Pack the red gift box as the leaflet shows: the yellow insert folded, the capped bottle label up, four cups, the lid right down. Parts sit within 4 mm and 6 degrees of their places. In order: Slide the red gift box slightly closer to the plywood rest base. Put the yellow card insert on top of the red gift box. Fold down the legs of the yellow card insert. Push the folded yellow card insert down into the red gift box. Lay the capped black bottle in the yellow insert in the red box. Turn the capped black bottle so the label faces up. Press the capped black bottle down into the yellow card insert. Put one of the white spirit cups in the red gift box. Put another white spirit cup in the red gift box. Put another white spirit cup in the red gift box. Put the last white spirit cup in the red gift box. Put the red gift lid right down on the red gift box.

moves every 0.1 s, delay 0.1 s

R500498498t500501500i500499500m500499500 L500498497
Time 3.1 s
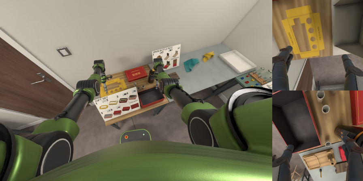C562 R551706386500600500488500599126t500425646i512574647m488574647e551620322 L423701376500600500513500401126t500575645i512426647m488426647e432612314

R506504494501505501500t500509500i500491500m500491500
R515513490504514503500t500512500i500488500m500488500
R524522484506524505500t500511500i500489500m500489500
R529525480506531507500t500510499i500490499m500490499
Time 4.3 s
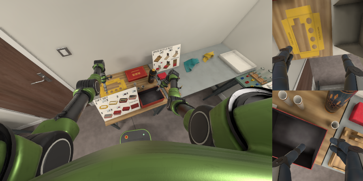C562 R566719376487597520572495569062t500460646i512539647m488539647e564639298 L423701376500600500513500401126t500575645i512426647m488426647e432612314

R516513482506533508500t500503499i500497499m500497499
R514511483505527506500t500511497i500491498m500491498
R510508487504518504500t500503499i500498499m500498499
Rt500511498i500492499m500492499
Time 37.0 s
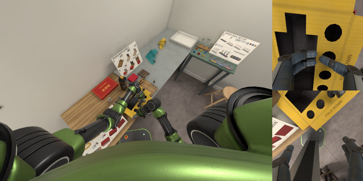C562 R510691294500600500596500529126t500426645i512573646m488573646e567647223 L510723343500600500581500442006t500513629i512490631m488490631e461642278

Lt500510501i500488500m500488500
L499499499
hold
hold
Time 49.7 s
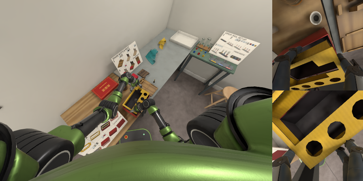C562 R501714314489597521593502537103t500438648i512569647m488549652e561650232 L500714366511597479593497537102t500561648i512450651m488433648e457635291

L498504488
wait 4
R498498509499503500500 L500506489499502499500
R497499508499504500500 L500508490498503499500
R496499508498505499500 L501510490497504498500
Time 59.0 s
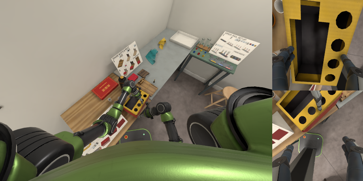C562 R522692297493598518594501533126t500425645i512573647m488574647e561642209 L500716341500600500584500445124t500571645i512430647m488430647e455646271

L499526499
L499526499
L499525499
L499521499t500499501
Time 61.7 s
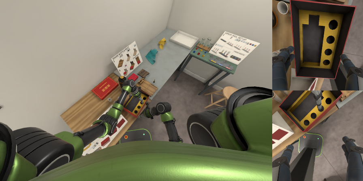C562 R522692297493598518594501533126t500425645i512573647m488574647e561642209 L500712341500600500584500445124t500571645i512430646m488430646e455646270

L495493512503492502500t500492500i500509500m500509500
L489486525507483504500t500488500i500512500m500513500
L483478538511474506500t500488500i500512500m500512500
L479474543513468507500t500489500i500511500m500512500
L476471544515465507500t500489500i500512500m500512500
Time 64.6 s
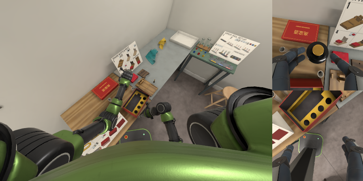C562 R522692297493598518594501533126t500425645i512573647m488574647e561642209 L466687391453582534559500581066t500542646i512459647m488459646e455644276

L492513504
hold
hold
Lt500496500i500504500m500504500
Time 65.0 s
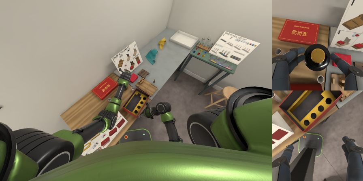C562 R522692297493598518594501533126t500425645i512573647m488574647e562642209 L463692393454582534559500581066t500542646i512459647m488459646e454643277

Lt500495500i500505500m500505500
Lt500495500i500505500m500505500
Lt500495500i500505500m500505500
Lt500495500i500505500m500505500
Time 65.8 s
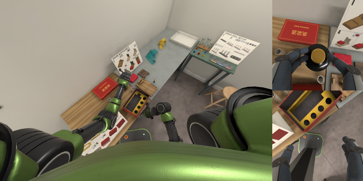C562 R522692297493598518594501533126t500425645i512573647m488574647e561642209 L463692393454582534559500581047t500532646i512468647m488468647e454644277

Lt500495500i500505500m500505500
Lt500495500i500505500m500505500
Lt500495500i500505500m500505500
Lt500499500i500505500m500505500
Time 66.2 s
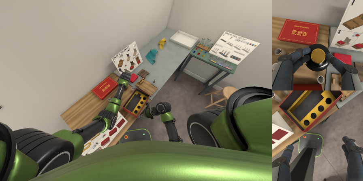C562 R522692297493598518594501533126t500425645i512573647m488574647e561642209 L463692393454582534559500581037t500527646i512473647m488473647e454644277

Li500505500m500505500
Li500505500m500505500
Li500505500m500500499
Li500505500m500499500
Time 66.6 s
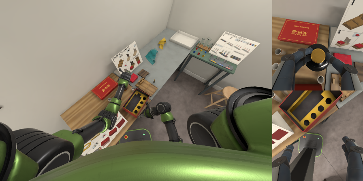C562 R522692297493598518594501533126t500425645i512573647m488574647e561642209 L463692393454582534559500581031t500527646i512479647m488478647e454644277

Lt500498499i500501499m500502499
Lt500489496i500507497m500509498
Lt500481493i500513495m500515496
Lt500482494
hold
Li500513496m500514496
Lt500483494
R498499501501500501500t500504500i500496500m500496500 L500497499t500482494i500514495m500515495
R489496511505495505500t500505500m500495500 L500491499
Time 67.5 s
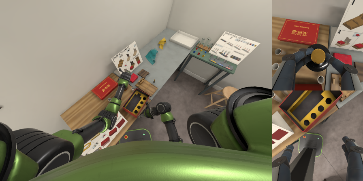C562 R522692297493598518594501533126t500425645i512573647m488574647e562642209 L463692393454582534559500581027t500525645i512482646m488479646e454643277

R479492522509490510500t500505500i500496500m500495500 L500481499t500481494
R468487533514485514500t500505500i500496500m500496500 L500464500t500480493i500515494m500517494
R461483539517482517500t500503500i500498500m500499500 L499449499500500500500t500478491i500517493m500518493
R457479543519481519500t500505502i500497501m500496501 L494438494499500500500m500519493
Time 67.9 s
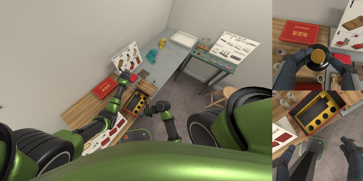C562 R517690303483595524591506542120t500431646i512568647m488568647e560644213 L463688393454582534559500581027t500524645i512482646m488479646e454644277

R456478544520480520500t500501500i500498500m500499500 L487435489498500500500
R455477544520480521500t500505501i500497501m500497501 L477439481497500499500t500478492
R454478543520480521500t500510501i500493501m500493501 L468444474496500499500
R454478543520480522500t500514502i500491502m500490502 L464446470496501499500
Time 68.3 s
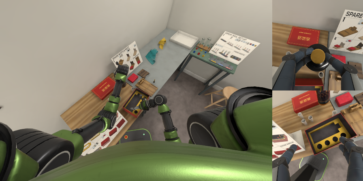C562 R504684316460584536579512560114t500434646i512566648m488565647e558649224 L461671391454582533559501581026t500524644i512482646m488479646e453644277

R453479543521480522500t500499499i500501499m500501499 L463447468496503499500
R454479544522481523500t500491498i500505498m500505498 L464446468497506499500
R455478545522482523500m500507498 L465446468498508500500
R457478547521483524500 L465446468501509501500
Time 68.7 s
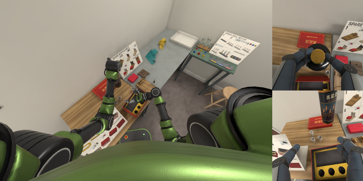C562 R486676333430559541557512581105t500440647i512562648m488562648e555652241 L448652381456585531562503579026t500524644i512482646m488479646e449645275

R457478547521483524500 L465447468503509501500
R456478547519484525500 L468453470505507501500
R455479545517485525500 L473460474505506501500
R459481539512488524500 L483474481
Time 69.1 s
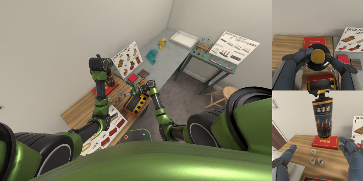C562 R471668349411528535538504593115t500433646i512566647m488565647e549652262 L437635371459583537569502572026t500524644i512482646m488479646e444646273

R466484530508490520500
R478489518504494513500
hold
hold
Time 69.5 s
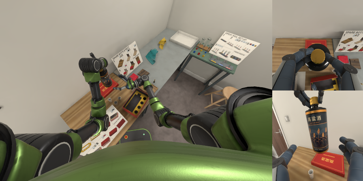C562 R459662360403502525525501597115t500433646i512566647m488565647e543647281 L432629367460582541572500570026t500524644i512482646m488479646e443646272

hold
hold
hold
hold
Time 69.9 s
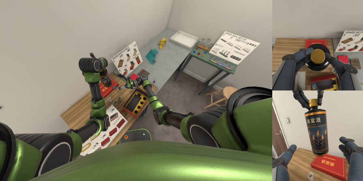C562 R458662361403500524524501597115t500433646i512566647m488565647e542647283 L432629367460582541571500570026t500524644i512482646m488479646e443646272

hold
hold
L501497498
R502499498 L502497498t500479493i500518493
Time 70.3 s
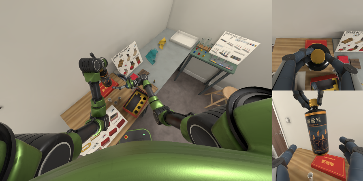C562 R458662361403500525525501597115t500433646i512566647m488565647e542647283 L432629367460582541571500570026t500524644i512482646m488479646e443646272

hold
hold
hold
R488500502501502500500
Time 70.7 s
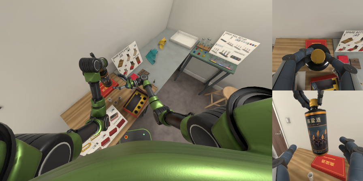C562 R458662361403500525525501597115t500433646i512566647m488565647e542647283 L433629367460582541571500570026t500524645i512482646m488479646e443646272

R475500504502504499500
R463500507503506498500
R459500508503506498500
R463500507502505499500
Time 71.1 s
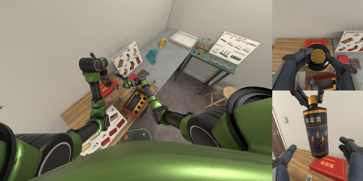C562 R452662363404500528528499596115t500433646i512566647m488565647e540646284 L433629367460582541571500570026t500524645i512482646m488479646e443646272

R470500506 Lm500520492
R475499506 L501497498
R479499506
R485499504
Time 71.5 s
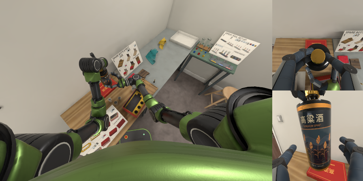C562 R442662365405501532532497595115t500433646i512566647m488565647e536644287 L433629367460582541571500570026t500524645i512482646m488479646e443646272

hold
hold
R501499498t500504500i500496500m500496500
Rt500505500i500495500m500495500
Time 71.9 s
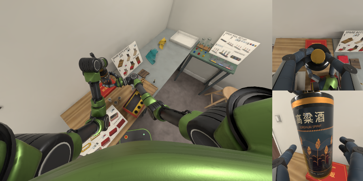C562 R437663367405501532532497595115t500433646i512566647m488565647e533642290 L433629367460582541571500570026t500524645i512482646m488479646e443646272

Rt500505500i500495500m500495500
Rt500505500i500495500m500495500
Rt500505500i500495500m500495500
Rt500505500i500495500m500495500
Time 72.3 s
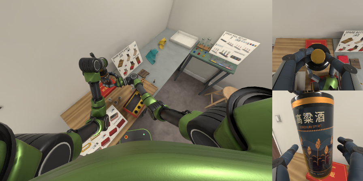C562 R437662367405501532532497595104t500439646i512560647m488560647e533642290 L433629367460582541571500570026t500524645i512482646m488479646e443646272

Rt500505500i500495500m500495500
Rt500505500i500495500m500495500
Rt500505500i500495500m500495500
Rt500505500i500495500m500495500
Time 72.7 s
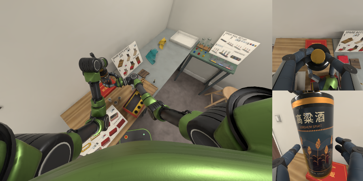C562 R437663367405501532532497595094t500444646i512555646m488555647e533642290 L433629367460582541571500570026t500524645i512482646m488479646e443646272

Rt500505500i500495500m500495500
Rt500505500i500495500m500495500
Rt500505500i500495500m500495500
Rt500500499i500495500m500495500
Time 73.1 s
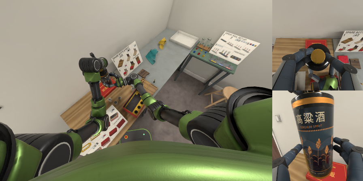C562 R437663367405501532532497595081t500450646i512549646m488549646e533642290 L433629367460582541571500570026t500524645i512482646m488479646e443646272

Rt500505500i500496500m500496500
Rt500515499i500489500m500489500
Rt500526497i500483499m500483499
Rt500527497i500480499m500480499
Rt500527496i500478498m500478498
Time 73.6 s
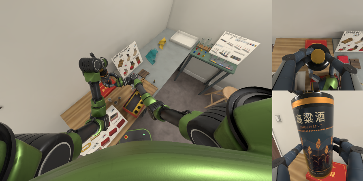C562 R437663367405501532532497595078t500452645i512547646m488547646e533642290 L433629367460582541571500570026t500524645i512482646m488479646e443646272

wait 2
L501499498t500489497i500509497m500511497
Lt500499500i500501500m500501500
Lt500501500i500498500m500498500
Lt500503500i500497500m500497500
Lt500503500i500497500m500496500
R500497499501500500500 Lt500508500i500489500m500491500
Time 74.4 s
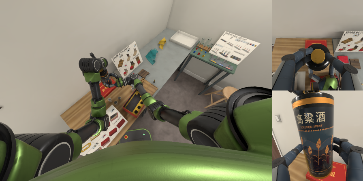C562 R437663367405501532532497595077t500453645i512547646m488547646e533642290 L433629367460582541571500570031t500526645i512479647m488477647e443646272

Lt500516500i500479499m500484500
Lt500516500i500478499m500483500
Lt500511500i500486500
Li500494500
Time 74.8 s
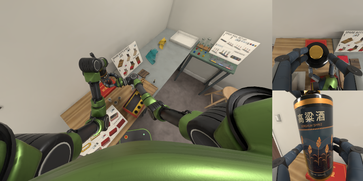C562 R437663367405501532532497595076t500453645i512547647m488547646e533642290 L433629367460582541571500570059t500539645i512463647m488464647e443646272

Li500499500
hold
L504493496
L509483491
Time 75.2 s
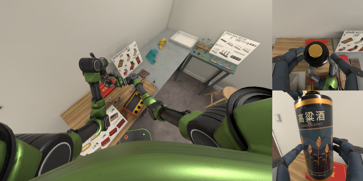C562 R437663367405501532532496595076t500453645i512546647m488547646e533642290 L433629367460582541571500570069t500544645i512457647m488458647e443646272

L513474487
L515470484
L513475486
L509484491
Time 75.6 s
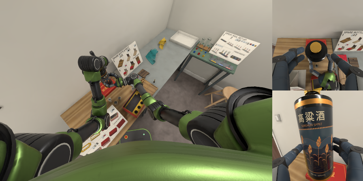C562 R437663367405501532532497595076t500453645i512546647m488547646e533642290 L435624364460582541571500570069t500544645i512457646m488458647e444645275

L504492495
hold
hold
hold
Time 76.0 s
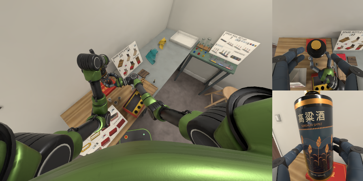C562 R437663367405501532532497595076t500453645i512546647m488547646e533642290 L438619362460582541571500570069t500544645i512457646m488458647e445644277

R513505503493505496500
R526512508485510491500
R540518509476515487500
R548519507471518486500
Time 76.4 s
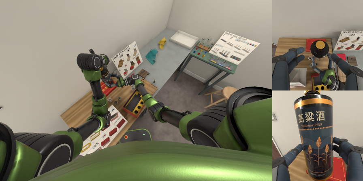C562 R442666369408510537538504593076t500453645i512546647m488547646e535643288 L438619362460582541571500570069t500544645i512457646m488458647e445644277

R552519500468520486500
R552518493467520486500
R550516484466520487500
R547515478466520488500
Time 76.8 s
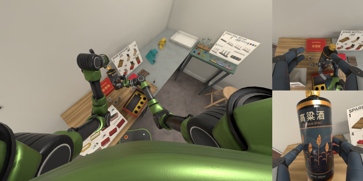C562 R458673369421541547559527576076t500454645i512546647m488547646e542648277 L437619362460582541571500570069t500544645i512457646m488458647e445644277

R545514475466522489500
R542514474467523490500
R540514474468525490500
R538515475469526490500
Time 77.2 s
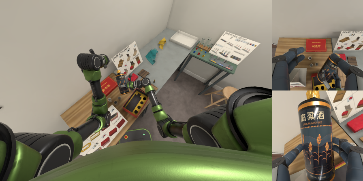C562 R473680362440568542579542545075t500454645i512546647m488547646e547652265 L437619362460582541571500570069t500544645i512457646m488458647e445644278

R535517476470527490500
R532519475471528490500
R527522472472529489500
R523524469474530488500
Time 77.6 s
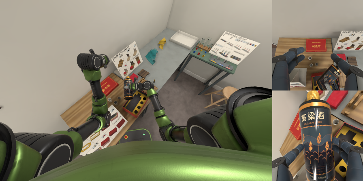C562 R485687354460587530591541504075t500455645i512546647m488547647e550653256 L437619362460582541571500570069t500544645i512457646m488458647e445644278

R519526466476532488500
R516526466478532489500t500525497m500477498
R511522469483529491500
R508515476488523493500
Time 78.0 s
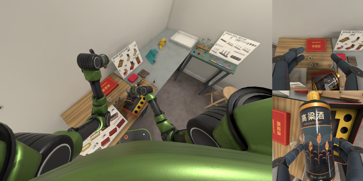C562 R491695344479596517591526466075t500455645i512545647m488547647e553653249 L437619362460582541571500570069t500544645i512457646m488458647e445644278

R504508485494514496500
R502502492497507498500
hold
hold
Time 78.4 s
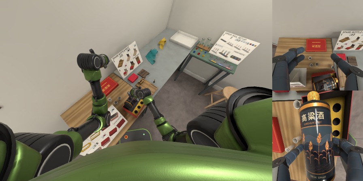C562 R493700338487599509583516446074t500455645i512545647m488547647e555653247 L437619362460582541571500570069t500544645i512457646m488458647e445644278

hold
R500498499
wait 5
R500496498
hold
hold
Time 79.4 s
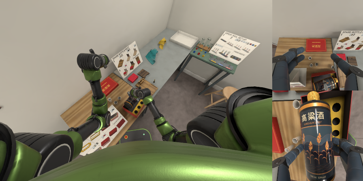C562 R493700338488599509583515446074t500455645i512545647m488547647e554653247 L437619362460582541571500570069t500544645i512457646m488458647e445644278

hold
hold
R500501499504501497500
R499504498509502494500
R499509497513502490500
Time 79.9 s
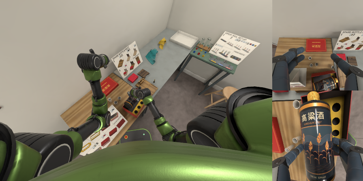C562 R493700338488599510582515446074t500455645i512545647m488547647e555653246 L437619362460582541571500570069t500544645i512457646m488458647e445644278

R499510497515502489500
R499512498513502491500
R499513498510501493500
R499516499
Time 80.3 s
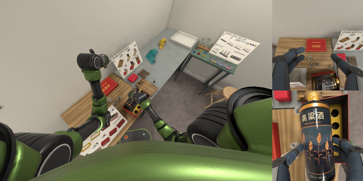C562 R493704338500597524583514446074t500455645i512545647m488547647e557652244 L437619362460582541571500570069t500544645i512457646m488458647e445644278

R499520499
R500522499
R500522498
R500515498t500525496i500480497m500474496
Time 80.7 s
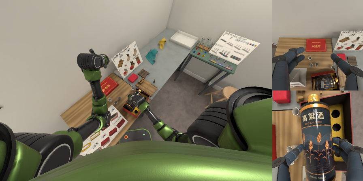C562 R493711338503596528583513446072t500456645i512543647m488547647e558652244 L437619362460582541571500570069t500544645i512457646m488458647e445644278

Rt500520494i500481496m500479496
Rt500516495i500483497m500483497
R500499499t500497504i500500503m500501503
Rt500493506i500503504m500506504
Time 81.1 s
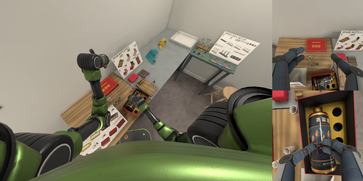C562 R493714338503596529583513446012t500487639i512517643m488516643e558652245 L437619362460582541571500570069t500544645i512457646m488458647e445644278

Rt500493506i500502504m500510504
Rt500500502
Rt500503501i500495500
Rt500504501i500494500
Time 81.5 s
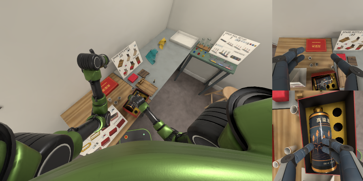C562 R493714338503596529583514446019t500482645i512518647m488518645e558652245 L437619362460582541571500570069t500544645i512457646m488458647e445644278

R501500499t500504500i500494500m500503501
Rt500505500i500495500
Rt500506500i500494500
Rt500505500i500494500
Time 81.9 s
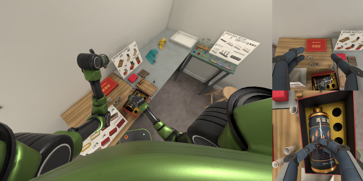C562 R493714338503596528583513446014t500486646i512512647m488522646e557652245 L437619362460582541571500570069t500544645i512457646m488458647e445644278

Rt500505500i500495500
Rt500502499i500498499m500499500
Rt500510495i500492496m500491498
Rt500515492i500488494m500486496
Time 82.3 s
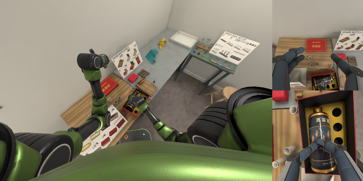C562 R493714338503596528583513446006t500492645i512507647m488523646e558652244 L437619362460582541571500570069t500544645i512457646m488458647e445644278

R500497499t500503498i500499499m500495499
R500494499t500474505i500527504m500520503
R500490499t500448504i500545503m500541503
R500487498t500452504i500549501m500538502
